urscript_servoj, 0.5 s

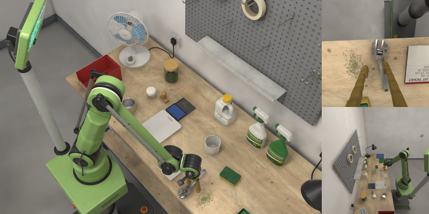R joints 55 22 149 5 88 -64, 371 -423 38, 8 1 -100, -17 99 0, 44. Torso joints 299. Camera -218 -997 1760, 36 49 -79, 76 -64 -5
servoj([0.9529, 0.3756, 2.5936, 0.0822, 1.5282, -1.1213])
rq_move(139)
set_torso([0.299])

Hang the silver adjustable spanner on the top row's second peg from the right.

servoj([0.9149, 0.3658, 2.6234, 0.0769, 1.5235, -1.0528])
